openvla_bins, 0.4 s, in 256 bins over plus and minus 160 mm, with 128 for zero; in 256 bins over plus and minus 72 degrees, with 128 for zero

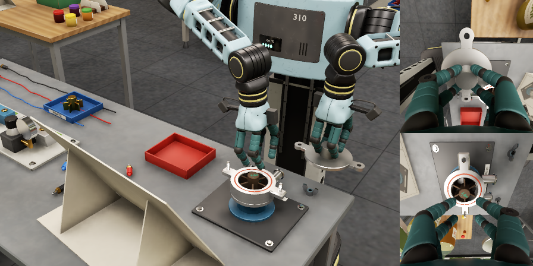R 131 53 1050, 14 88 44, 60 -43 67, 33, tips 18 -25 131, 19 24 131, -19 24 131, -19 -24 131. L 286 32 1040, 1 85 52, -60 42 -68, 13, tips 19 14 129, 19 -15 130, -19 -14 129, -19 14 129. Base. Camera 756, -1 -85 -52

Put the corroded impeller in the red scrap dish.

129 131 128 128 128 128 75 128 128 128 128 128 128 128 128 128 128 128 128 128 128 128 128 128 128 0 128 128 128 128 128 127 128 128 127 128 127 127 128 128 128
